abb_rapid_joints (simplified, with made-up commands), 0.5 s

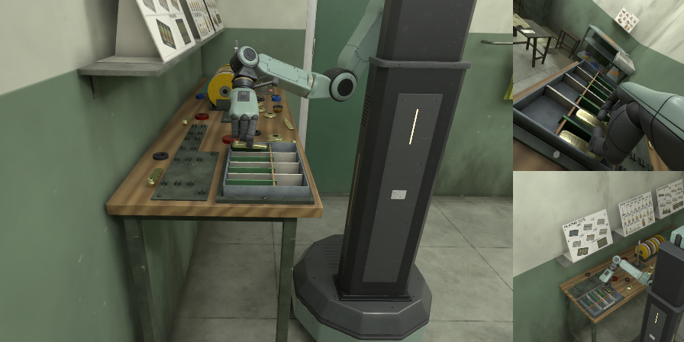R joints -108 24 87 39 -94 -63, -222 491 43, -7 0 -100, -100 1 7, 7, tips 22 37 129, 24 72 131, 8 54 76, -14 52 67. Torso joints 672. Base. Camera -1164 485 407, 90 -2 -43, -1 -100 2
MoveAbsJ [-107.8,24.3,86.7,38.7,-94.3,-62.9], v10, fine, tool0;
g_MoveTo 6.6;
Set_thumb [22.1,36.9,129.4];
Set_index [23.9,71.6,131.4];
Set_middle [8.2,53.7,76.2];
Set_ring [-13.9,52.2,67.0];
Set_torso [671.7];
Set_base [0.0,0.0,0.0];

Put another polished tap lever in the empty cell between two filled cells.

MoveAbsJ [-107.7,24.1,85.1,38.8,-93.3,-64.4], v30, fine, tool0;
g_MoveTo 0.0;
Set_thumb [23.2,49.9,123.5];
Set_index [25.9,59.1,124.8];
Set_middle [8.3,52.9,76.7];
Set_ring [-13.9,52.3,67.0];
Set_base [0.1,0.0,0.0];
